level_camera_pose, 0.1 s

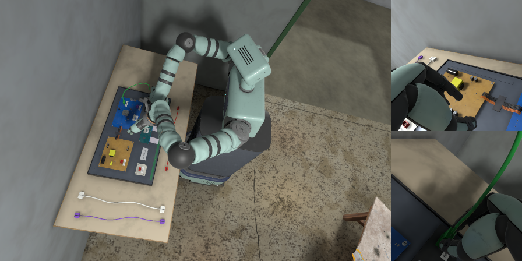R -19 1093 707, -19 98 8, 6 -7 100, 4, tips 15 29 104, 13 52 105, 5 38 53. L -90 1012 465, -31 92 25, 61 -1 79, 16, tips 12 -19 104, 13 -60 105, 5 -36 62. Base. Camera 1960, 19 88 43, 98 -21 0
R495773427481598508506493600004t500500500i500500500m500500500 L478753366469592525561499579016t500500500i500500500m500500500 B500500500

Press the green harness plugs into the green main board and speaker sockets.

R496775427481598507507494600000t499521491i504479491 Lt500499500
